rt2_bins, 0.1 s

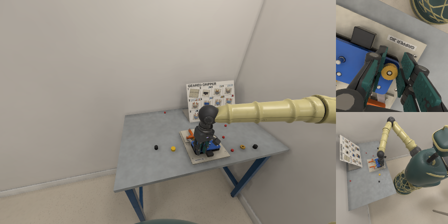R 538 -157 61, 0 0 -100, -36 93 0, 27. Base. Camera 138 3 576, 82 3 -57, 4 -100 0

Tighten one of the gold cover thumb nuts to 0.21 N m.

0 127 130 128 128 128 91 255 128 128 128
